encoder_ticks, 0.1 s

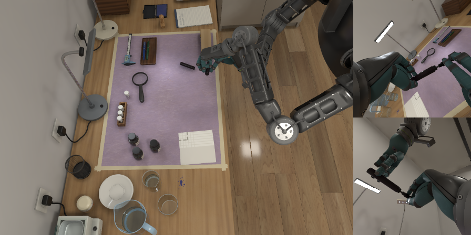R joints 27 13 -68 99 -95 -86 97, 529 -20 256, 97 -23 -1, -3 -17 98, 7, tips 15 33 124, 24 55 126, 6 55 125, -10 41 59. L joints 61 27 -52 113 30 -101 44, 559 83 281, 14 14 -98, -98 17 -12, 13, tips 15 -32 125, 24 -59 126, 6 -60 125, -10 -43 56. Torso joints 375. Base. Camera 624 814 1243, 6 -47 -88, -100 0 -7
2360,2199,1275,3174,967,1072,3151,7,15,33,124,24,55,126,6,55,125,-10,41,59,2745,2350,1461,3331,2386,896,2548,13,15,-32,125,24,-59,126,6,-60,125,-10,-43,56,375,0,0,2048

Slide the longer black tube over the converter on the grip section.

2360,2198,1274,3174,967,1071,3151,0,17,41,122,23,52,124,6,52,124,-10,41,60,2738,2353,1457,3345,2372,906,2553,0,17,-47,120,22,-50,123,6,-54,123,-10,-43,56,375,0,0,2048
